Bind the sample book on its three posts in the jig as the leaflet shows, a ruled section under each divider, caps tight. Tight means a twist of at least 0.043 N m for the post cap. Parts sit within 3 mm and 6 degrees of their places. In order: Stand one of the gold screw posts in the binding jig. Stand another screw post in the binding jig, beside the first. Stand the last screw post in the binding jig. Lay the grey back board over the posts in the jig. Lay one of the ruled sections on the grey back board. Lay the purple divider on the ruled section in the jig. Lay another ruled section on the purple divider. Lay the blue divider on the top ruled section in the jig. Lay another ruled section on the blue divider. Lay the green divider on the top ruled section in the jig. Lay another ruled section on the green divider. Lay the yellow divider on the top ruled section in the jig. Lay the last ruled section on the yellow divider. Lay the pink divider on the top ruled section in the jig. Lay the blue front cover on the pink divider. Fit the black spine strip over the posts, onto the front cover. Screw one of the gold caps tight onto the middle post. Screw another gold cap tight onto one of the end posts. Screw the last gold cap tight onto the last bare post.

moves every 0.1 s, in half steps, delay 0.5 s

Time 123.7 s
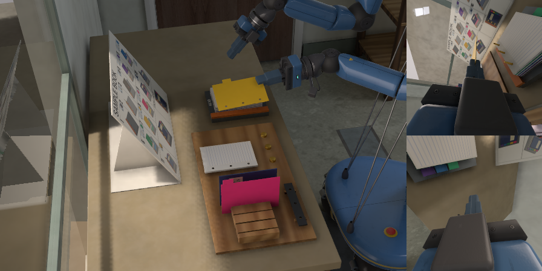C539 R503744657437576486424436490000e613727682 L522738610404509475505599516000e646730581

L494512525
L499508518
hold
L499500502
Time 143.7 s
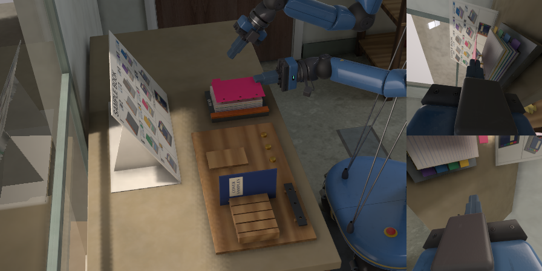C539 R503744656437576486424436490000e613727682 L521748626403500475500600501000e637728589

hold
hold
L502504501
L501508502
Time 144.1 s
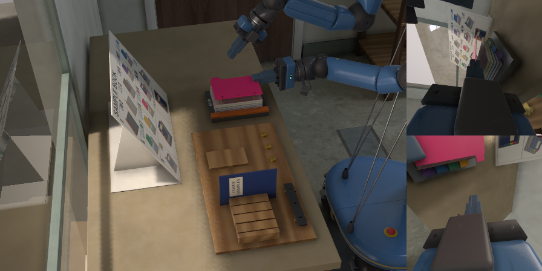C539 R504744656437576486424436490000e613727682 L520751632403500475500600500000e633727594

L499508502
L500506500
L501502498504500499500
L500498500509500497500
L500496500513500498500
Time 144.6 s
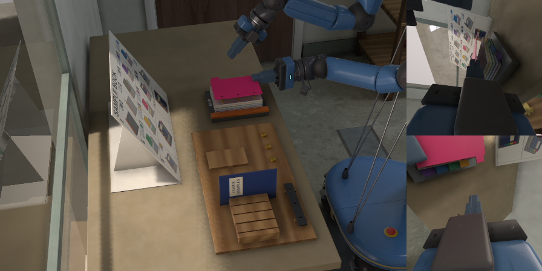C539 R504744656437576486424436490000e613727682 L520752632403500476500600500000e633727594

L500496500513500498500
L501496498513500498500
L501494498511500497500
L500496500507500498500
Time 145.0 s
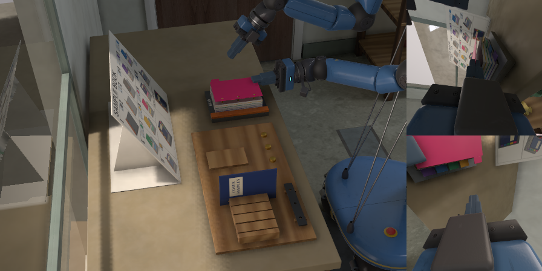C539 R503744656437576486424436490000e613727682 L520753632403501476500600501000e633727595

L500498500
hold
hold
L500500500500500500512
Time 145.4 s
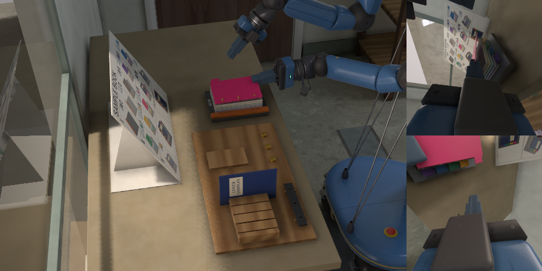C539 R503744656437576486424436490000e613727682 L520752632403505476503599511000e633727594

hold
hold
hold
hold
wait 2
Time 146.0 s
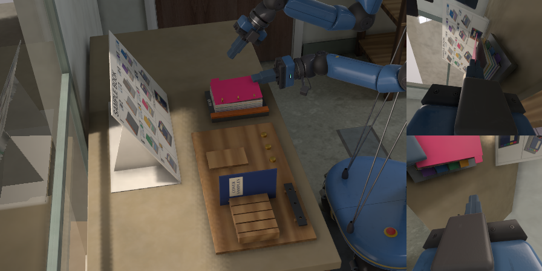C539 R503744656437576486424436490000e613727682 L520752632403507476504599514000e634728593

hold
L509500513500506500500
L517500526500512500500
L521498529500514500500
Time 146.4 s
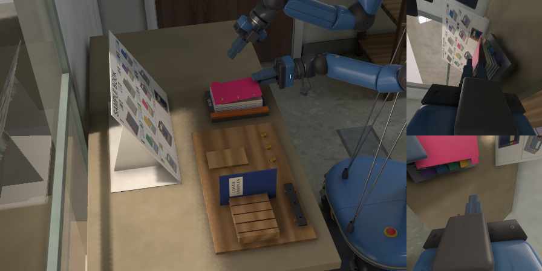C539 R503744656437576486424436490000e613727682 L520752632403507476504599514012e634728593

L519498527502512501500
L514498508506508500500
L511496484511504497500
L511496455520498496500
L510492432529492494500
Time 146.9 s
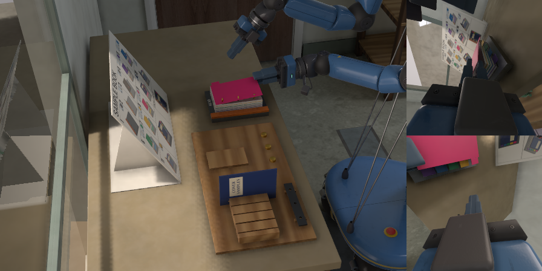C539 R503744656437576486424436490000e613727682 L522752635402507480504599514012e635728592

L512490412536490492500
L513488400542490492500
L513488393545488490500
L513488393545488490500
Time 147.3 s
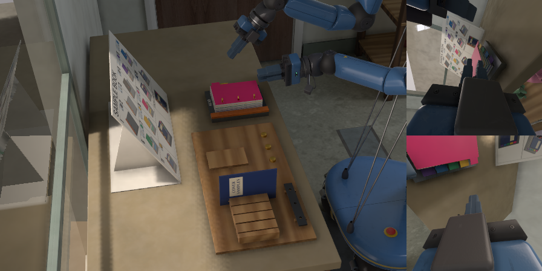C539 R503744656437576486424436490000e613727682 L526752636401509487506598518012e639729589

L512490395542488494500
L511492395539490495500
L511492395538490499500
L511492395537490501500
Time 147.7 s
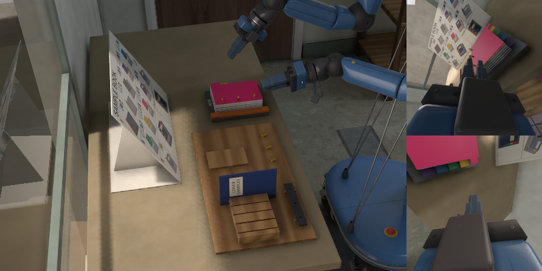C539 R503744656437576486424436490000e613727682 L528750618403519484510589544012e649730580

L507494400534492504500
L505494406529492507500
L503496411527492508500
L505498414527494508500
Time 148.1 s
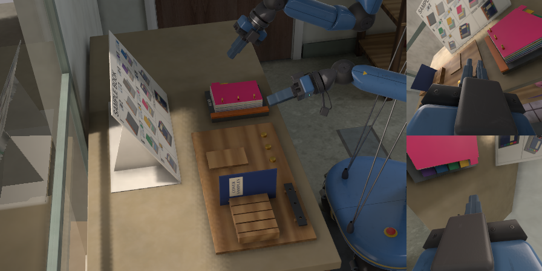C539 R504744656437576486424436490000e613727682 L530748594406531485511569572012e660729575

L505498414524494509500
L503498411523494513500
L502498411523492515500
L501498406525492516500
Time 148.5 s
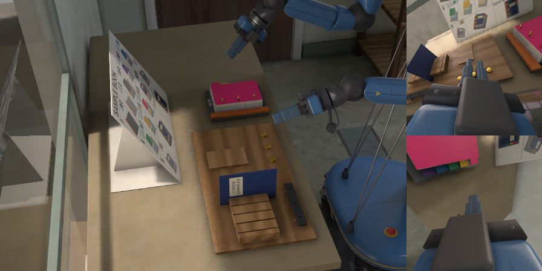C539 R504744656437576486424436490000e613727682 L531746572406532487505548588012e667728580

L501498400526492518500
L501498404522492517500
L503498420518494516500
L502498438515496513500
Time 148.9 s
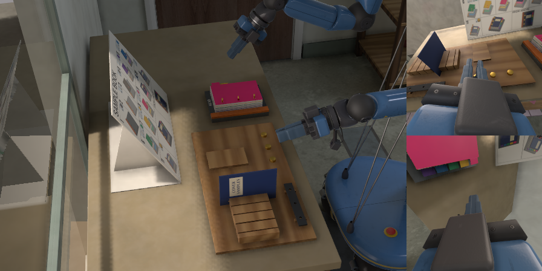C539 R504744656437576486424436490000e613727682 L532746552404527489498530595012e664728585

L501498454510496507500
L501500469507496504500
L500500479505498504500
L501498490
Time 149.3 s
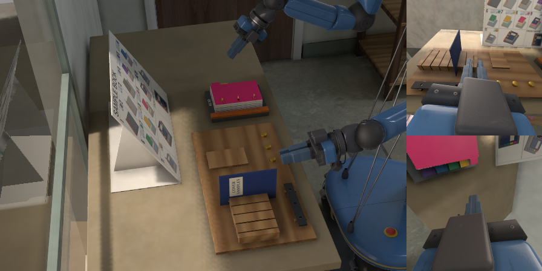C539 R503744656437576486424436490000e613727682 L532745531402517488489511599012e654729584

hold
L500500500
hold
hold
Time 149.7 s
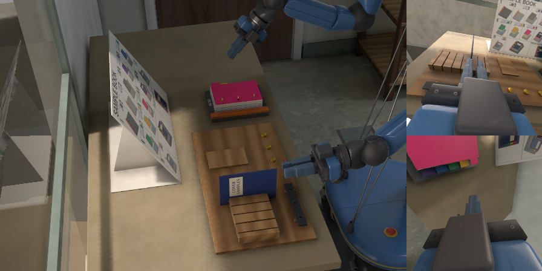C539 R504744656437576486424436489000e613727682 L532745519402511486486502599012e649730581

L482500499
L466502496
L462504495502500501500
L466504496
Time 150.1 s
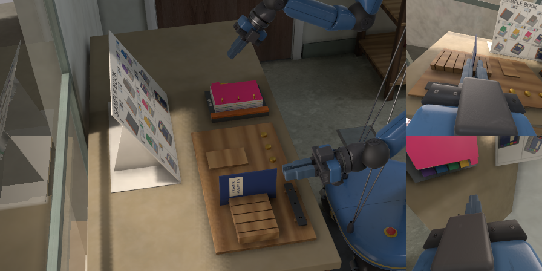C539 R504744656437576486424436490000e613727682 L532745518402511486486500599012e648730580

L480502498
hold
hold
L502498501500500500488
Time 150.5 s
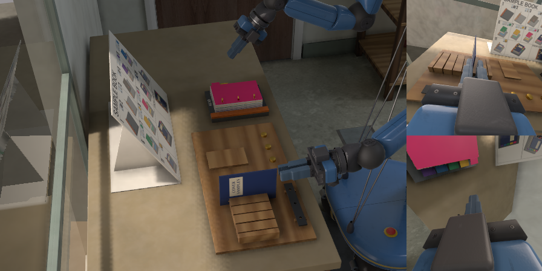C539 R504744656437576486424436490000e613727682 L528745518402511486486500599012e646730578

hold
hold
hold
hold
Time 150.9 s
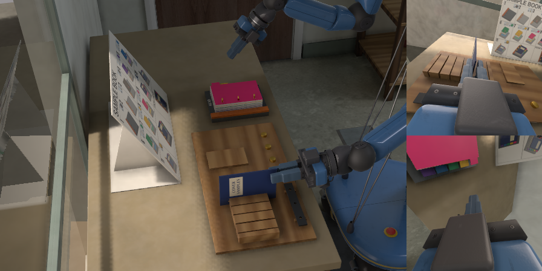C539 R503744656437576486424436489000e613727682 L524746517402511486486500599012e643729575

hold
hold
hold
L502478501
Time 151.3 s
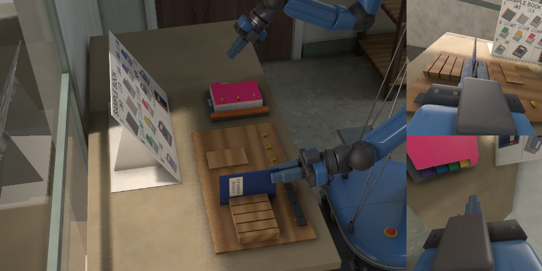C539 R503744656437576486424436490000e613727682 L524746517402511486486500599010e643729576

L504456501
L505434506498500499500
L504422514494500498500
L502430534485502495500
L500448556475502494500
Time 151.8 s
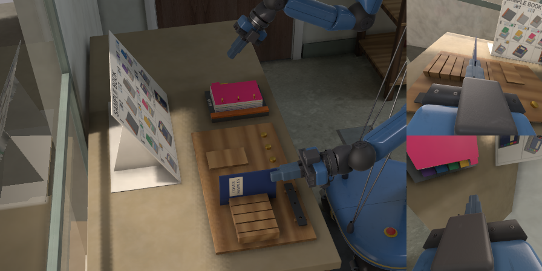C539 R503744656437576486424436489000e613727682 L524745517402511486486500599001e643729576

L497470580463504491500
L493486600452506486500
L491498608448506485500
L493504608448506485500
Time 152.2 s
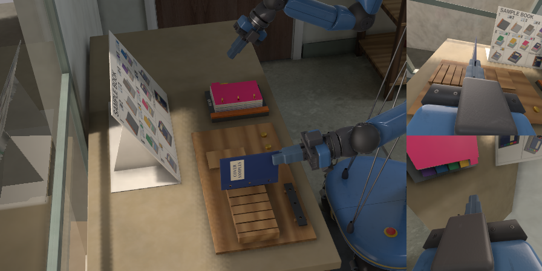C539 R504744656437576486424436490000e613727682 L525731519402512486486504599001e645730577

L494508605450506485500
L495510601452506486500
L496514599452506486500
L496518597453504488500
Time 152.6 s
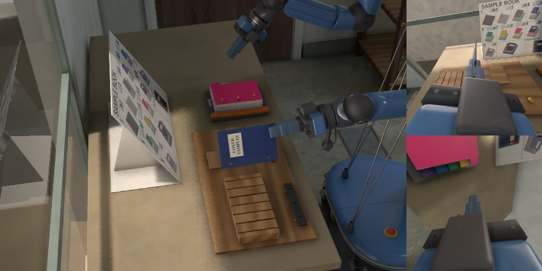C539 R503744656437576486424436490000e613727682 L524725539402516485491535593001e651730582

L496522599455504491500
L496524603454504493500
L496528603456504495500
L496532603457504498500
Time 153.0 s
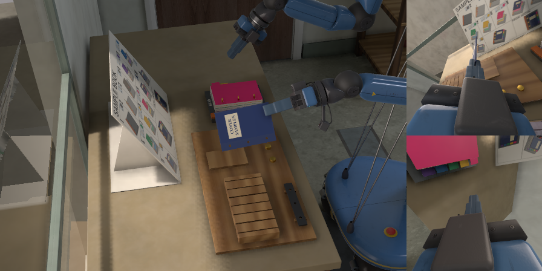C539 R504744656437576486424436490000e613727682 L523727562404520482500567574001e658729581

L497534601462504501500
L497536601465504504500
L495538601467504507500
L494538598471504508500
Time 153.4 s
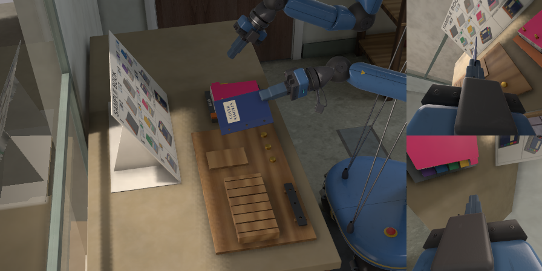C539 R504744656437576486424436490000e613727682 L522733585405519477507589546001e656729578

L495534586477502508500
L495528572482502505500
L494522557489502503500
L494518542496502501500
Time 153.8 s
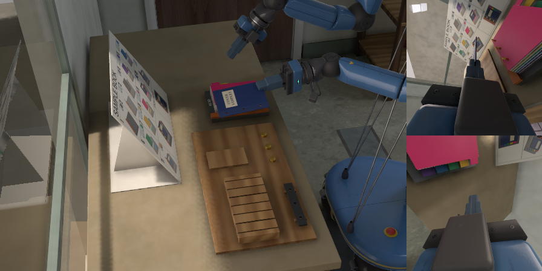C539 R504744656437576486424436489000e613727682 L522741608404510475506598518001e648730580

L495514530
L498510522
L498506512
hold
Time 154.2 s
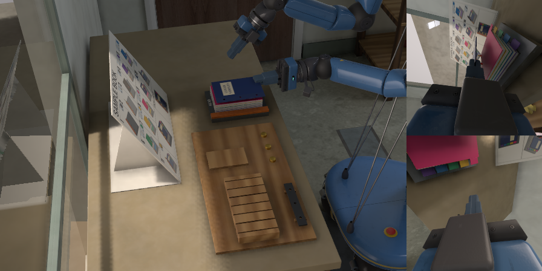C539 R503744656437576486424436490000e613727682 L521748626403501475500600502001e638729589

hold
L500500500
L499504502498500501500
L499508502
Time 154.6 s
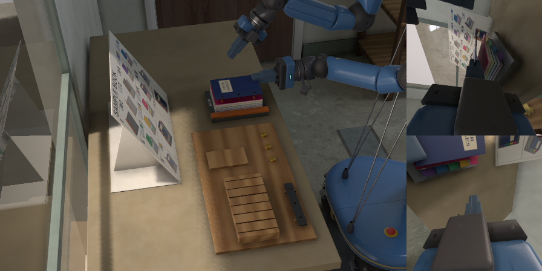C539 R503744656437576486424436490000e613727682 L520751632403500476500600501001e633727594

L499510502498500499500
L499508502
L500502500506500500500
L500496500511500499500
L501494498513498498500
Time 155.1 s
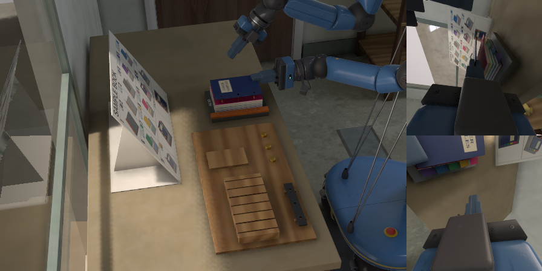C539 R504744656437576486424436490000e613727682 L520751632403500476500600500001e633727594

L501494498515498498500
L500494500516500501500
L500494500515500500500
L500496500509500498500
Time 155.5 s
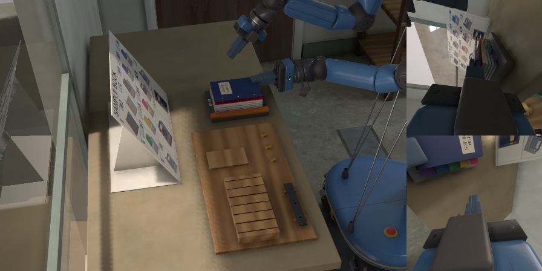C539 R503744656437576486424436490000e613727682 L520753633403500476500600501001e632727595

hold
hold
L500500500500500500511
hold
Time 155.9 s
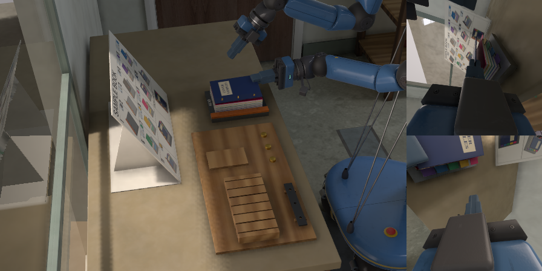C539 R503744656437576486424436490000e613727682 L520752632403504475501599513001e633727594

hold
hold
hold
hold
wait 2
